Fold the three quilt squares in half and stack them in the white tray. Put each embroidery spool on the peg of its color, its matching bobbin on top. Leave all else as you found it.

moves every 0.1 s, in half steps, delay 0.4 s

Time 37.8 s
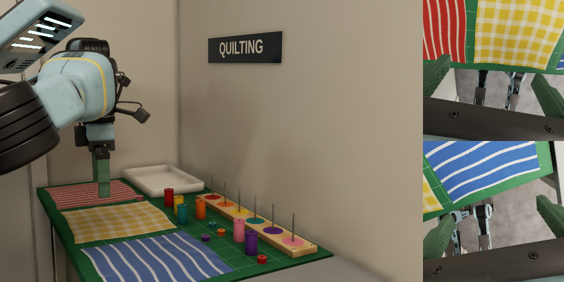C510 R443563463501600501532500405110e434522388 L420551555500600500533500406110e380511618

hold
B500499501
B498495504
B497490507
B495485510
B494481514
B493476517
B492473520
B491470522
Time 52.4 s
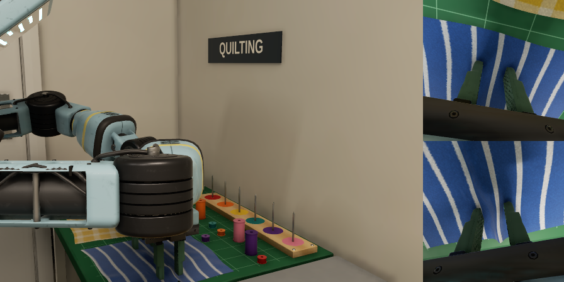C510 R477606458500600500589500546023e479541383 L458607496500600500589500546023e394534534

hold
hold
hold
R500504500500500500495 L502502501500500500494
hold
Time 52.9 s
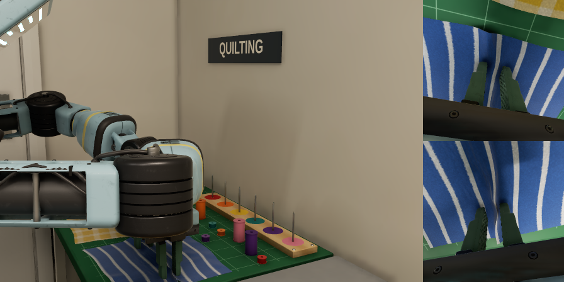C510 R477606458500600500588500547018e479542383 L458607496500600500589500546019e394534534

hold
hold
R501504498498500499496 L500502500500500500496
hold
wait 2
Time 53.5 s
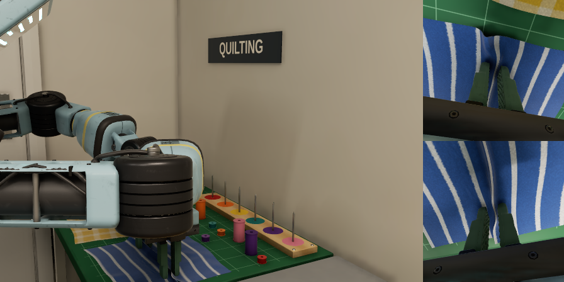C510 R477606458500600501588500547013e479542383 L458607496500600500589500546013e394534534

R500504500500500500497 L499502502500500500497
hold
R500504500499500502503 L502502501500500500505
hold
R501504498500500500495 L500502500500500500495
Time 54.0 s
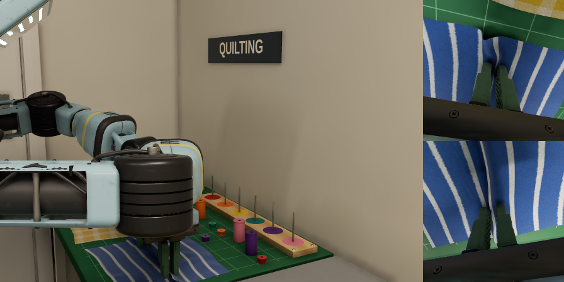C510 R477606458500600500588500547009e479541383 L458607496500600500589500546008e394534534

hold
hold
R498504499
hold
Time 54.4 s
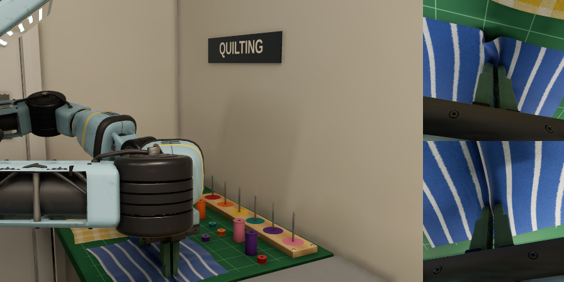C510 R477606458500600500589500547004e479542383 L458607496500600500589500546004e394534534

hold
R498496499 L500494500
R498486499 L500486500
R500474500 L500474500
R500468500 L500468500
R500464500 L500464500
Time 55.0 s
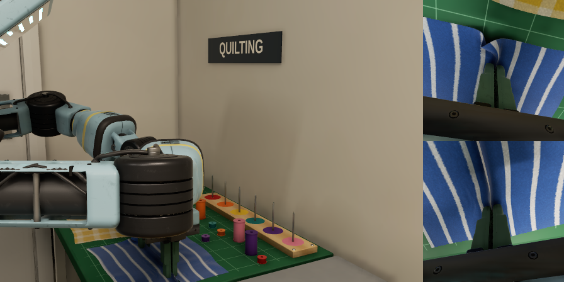C510 R477606458500600500589499546002e479542383 L458607496500600500589500546002e394534534

R500462500 L500462500
R500462500 L500462500
R500462500 L500462500
R500460500e498478499 L500462500
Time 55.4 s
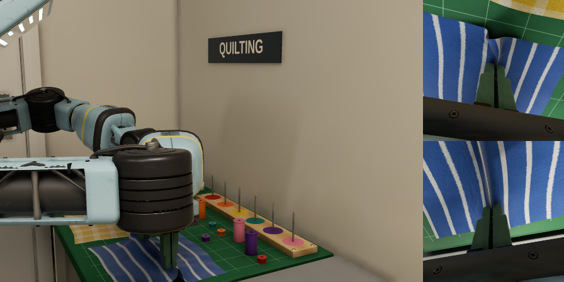C510 R477602458500600500589500547002e479540382 L458602496500600500589500546002e394531534

R500462500e497476501 L500462500e496474495
R500462500 L500460500
R500462500 L500460500
R500462500 L500462500
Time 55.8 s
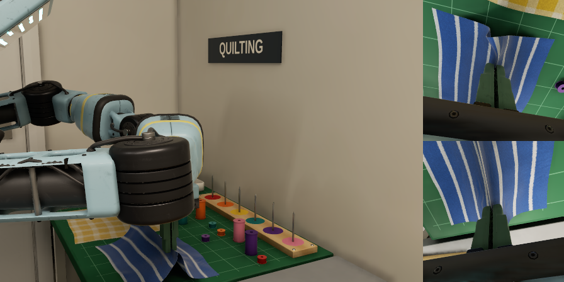C510 R477592458500600500588500547002e479537382 L458593496500600500589500546002e393527534

R500460500 L499464502
R500462500 L499462502
R500462500 L500462500
R500462500 L500462500
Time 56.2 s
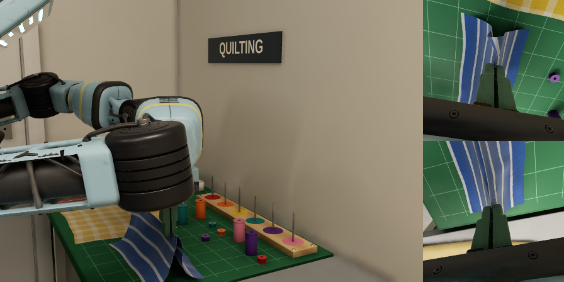C510 R477584458500600500588500547002e479532382 L458584496500600500589500546002e392522533

R500462500 L500462500
R500462500e496480502 L500462500
R500462500e495476504 L500464500
R500468500 L500468500
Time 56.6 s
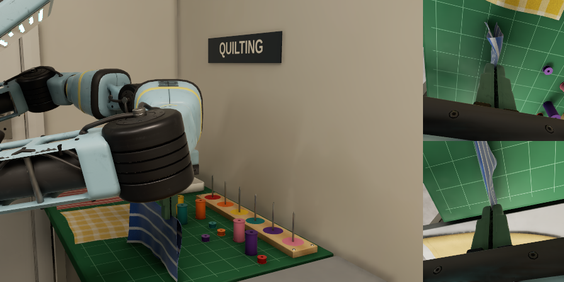C510 R477576458500600500588500547002e478529382 L458577496500600499589500546002e391518533

R500472500 L500472500
R500478500 L500478500
R500484500 L500484500
hold
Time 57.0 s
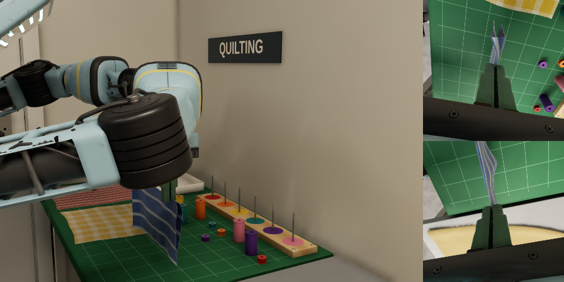C510 R477568458500600500588500547002e477525383 L458568496500600499589500546002e390515532

hold
hold
hold
R500500500
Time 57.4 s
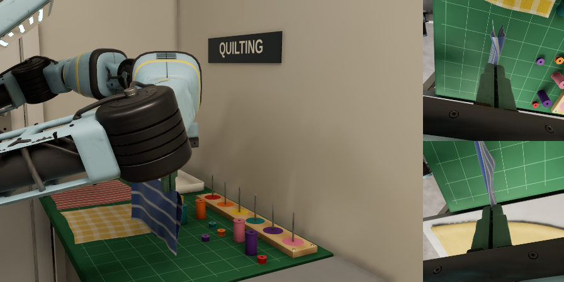C510 R477563458500600500588500547002e477523383 L458563496500600500589500546002e390513531

hold
hold
R501500503 L501500503
R500500512501502498500 L502498513501502498500
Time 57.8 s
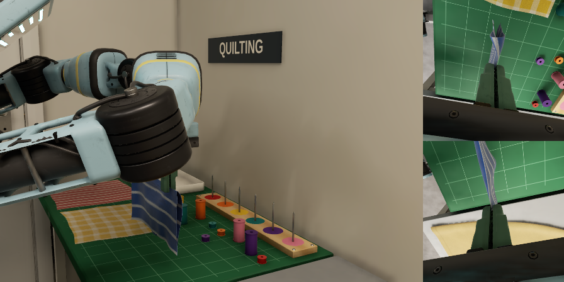C510 R477563458500600500588500547002e477523383 L458563496500600500589500546002e390513531

R495498523500506496500 L501498524502504497500
R494496536501508494500 L502498539501506494500
R493496545503508492500 L504496550503508492500
R492496551503510492500 L506496555503510492500
R491496553503510492500 L506496555503510492500
R492496554504510490500e493484550 L507494556503510492500
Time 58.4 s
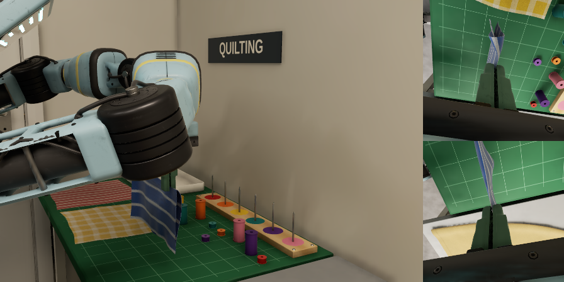C510 R477563460501600501589499546002e477522386 L459563498501600500589499545002e389513532

R492496554504510490500e491484549 L506494558504512490500
R491496553504510490500e488482549 L505496557504512490500
R491496553504510490500e487486551 L505496557503510492500
R492494551504512490500 L506494555503510492500
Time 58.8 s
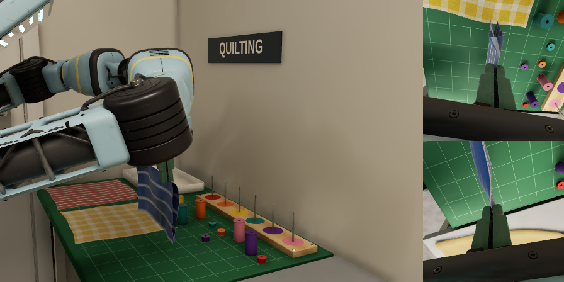C510 R475562471507600502592493538002e477520396 L460562510507600502592493539002e385513538

R493496552504512490500 L506496555504510490500
R492496554504510490500 L506496555504510490500
R491496553503510492500 L506496558503510492500
R491496553503510492500 L506494558503510492500
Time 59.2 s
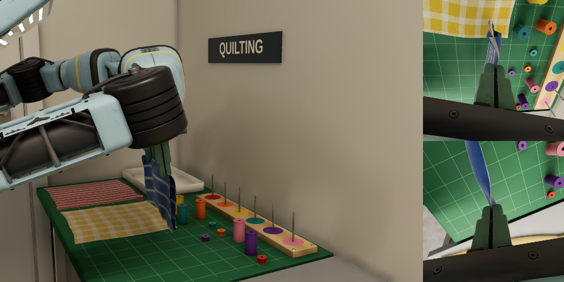C510 R473561483514599503594486531002e474517407 L461561523514599503594486531002e381514545

R492496551502510489500 L506494555504510490500
R492494551502510489500 L506496555504512490500
R491494553504510490500e469488549 L505496557501512491500
R492494554504510490500 L505496557501510491500
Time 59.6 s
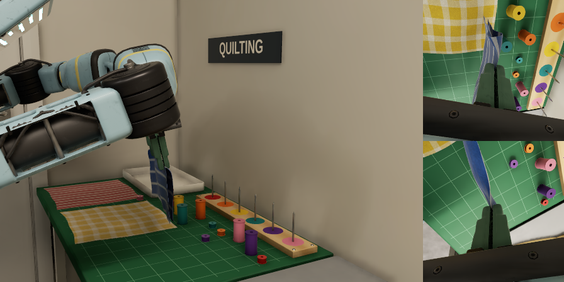C510 R472560495520598503595479523002e471516418 L462560535520598503595479523002e377515550

R493494552504510490500 L506496555503510492500
R493496545503510492500 L505496548503510492500
R494498536504508493500 L505496541503508492500
R495498530503506495500 L503496530
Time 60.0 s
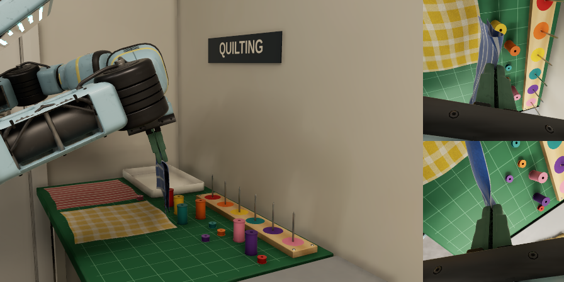C510 R470559506527596503595473515002e465514430 L463559547527596503595473514002e373517554

R496498521502504497500 L502498520502504497500
L501500510
L500500504
R500500500
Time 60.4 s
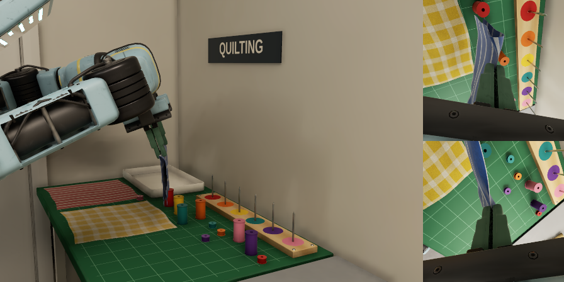C510 R468558516533594502594467507002e458514440 L465558558533594502594467507002e371519557

hold
hold
hold
hold
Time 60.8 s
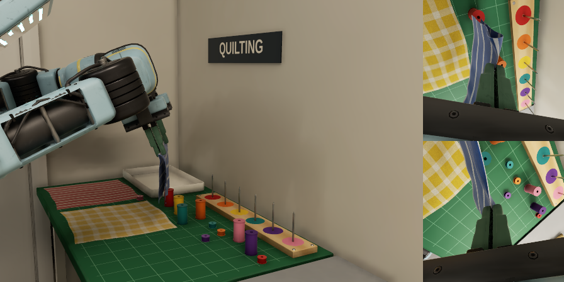C510 R468558519534594503594466505002e456514442 L465558561535594502594465505002e371520557

hold
hold
hold
hold
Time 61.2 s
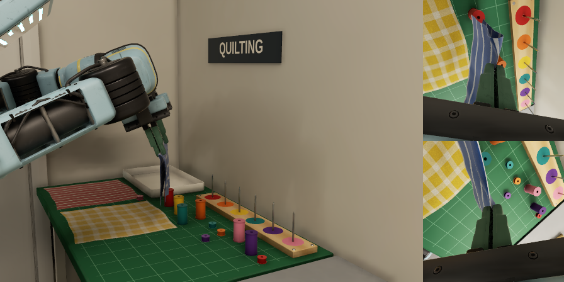C510 R468558519534594503594466505002e456514442 L465558561535594502594465505002e371520557

B501500501
B508499507
B519498518
L505504503499500502500 B532497531
B544497542
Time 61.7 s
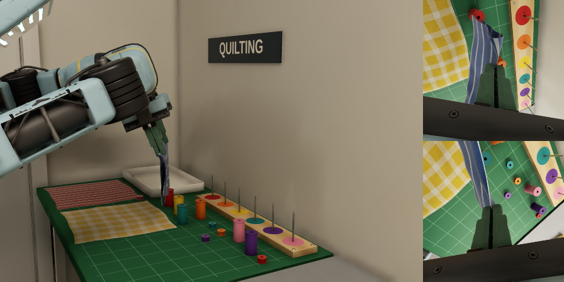C510 R468558519534594503594466505002e456514442 L465558561535594502594465505002e371520557

B553496550
R502502504498500499500 B559496556
B562496559
B563496560
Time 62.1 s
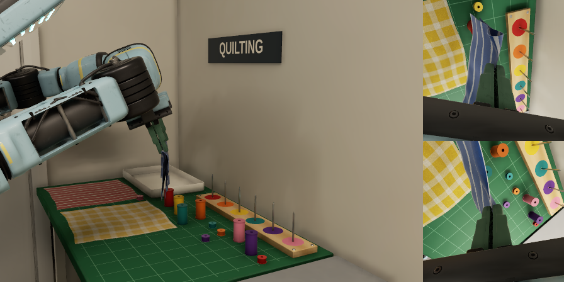C510 R469558529534594505593465510002e462514452 L464557570534594504593465510002e371520562

B560496557
B554496552
B546496544
B536497535
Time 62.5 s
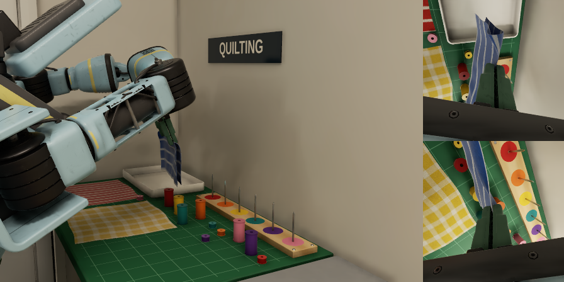C510 R472558558533594509591466523002e477514486 L461558598533594509591466523002e370520579

B524498524
B512499512
hold
R499496494
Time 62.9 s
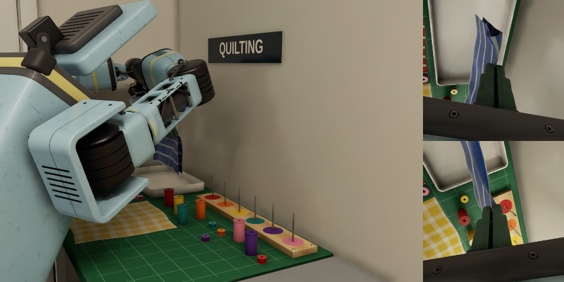C510 R470558596531594514585466540002e486514520 L452558634531594514585466540002e366520595

hold
hold
hold
hold
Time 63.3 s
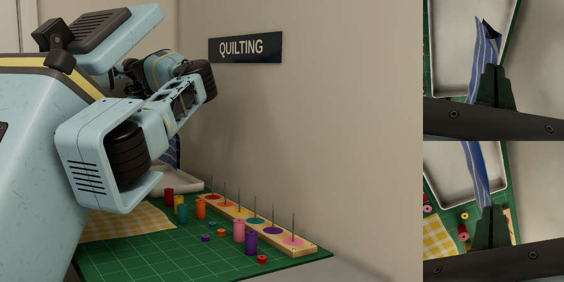C510 R468558606531594516583466544002e488514530 L448558642530594516583466544002e364520600

hold
hold
hold
hold
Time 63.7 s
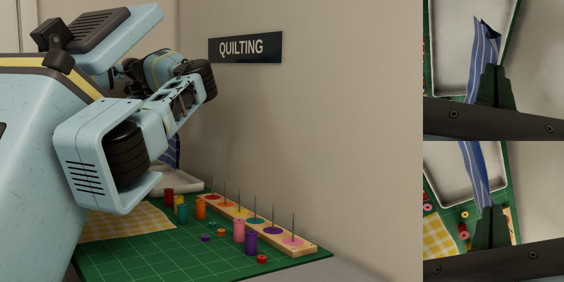C510 R468558605531594516583465543002e488514530 L448558641530594516583466543002e364520599

hold
hold
hold
R504504505501500498500 L504504505501500498500
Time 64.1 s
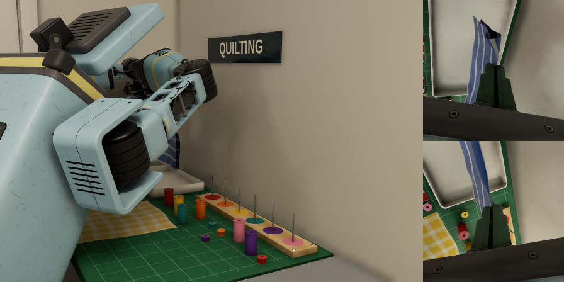C510 R468558605531594516583465543002e488514530 L448558641530594516583466543002e364520599

R509506512502500497500 L507508511502500497500
R513510517503500495500 L513512517503500495500
R517514522503500495500 L517512522504500493500
R517516525504500493500 L517514525504500493500
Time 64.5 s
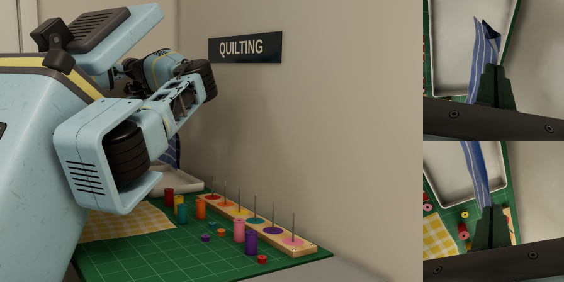C510 R468558605531594516583465543002e488514530 L448558641530594516583466543002e364520599

R519516526504500493500 L517516525504500493500
R519514526505498492500 L516518527504500493500
R519514526505498492500 L517516525504498490500
R519516526503500492500 L517518525504498490500
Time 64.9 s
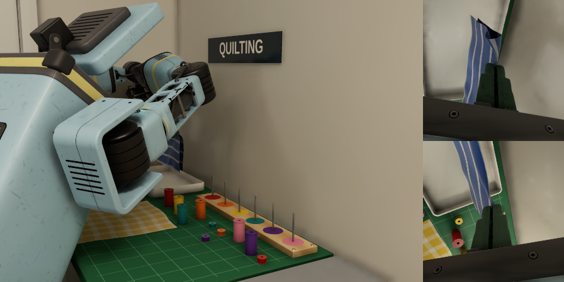C510 R471561609534592518582462542002e487515531 L451560645534592518582461542002e366522600

R517518525504500493500 L517518525505500492500
R517520522505500492500 L517522522504500493500
R519522519504500493500 L519522519504500493500
R518524516503500495500 L519524514503500495500
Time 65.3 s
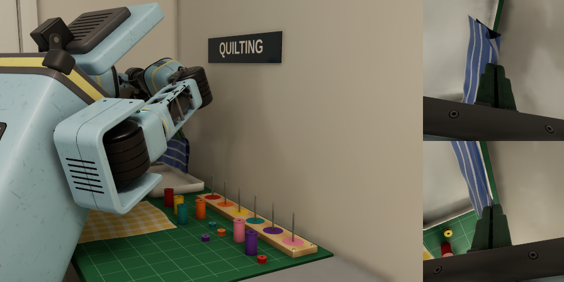C510 R475564614539590521579456542002e485518533 L455564651539590521579456542002e369526600

R518526513503500495500 L516528512503500495500
R514526508503498495500 L514524508
R510520506e502504501 L513522506502500497500
R510514504501500498500 L511516505502500497500
